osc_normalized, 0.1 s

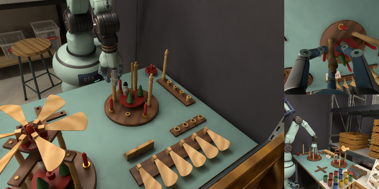R 354 1 939, -3 6 -100, 67 74 2, 27, tips 0 -21 146, 19 11 146, -18 11 146. Base. Camera 1016 -296 1432, -65 44 -62, 54 84 4

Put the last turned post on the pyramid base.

[-0.002, 0.001, 0.114, 0.000, 0.000, 0.000, 0.60, 0.000, 0.000, 0.000, 0.000, 0.000, 0.000, 0.000, 0.000, 0.000, 0.000, 0.000, 0.000]
